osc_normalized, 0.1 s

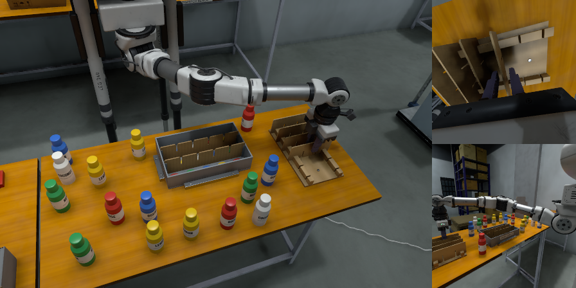R 711 468 63, -1 0 -100, 100 -1 -1, 23. Base. Camera 1255 -124 824, -62 28 -73, 34 94 6

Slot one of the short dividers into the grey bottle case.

[0.000, 0.000, 0.000, 0.000, 0.000, 0.000, 1.00, 0.000, 0.000, 0.000]
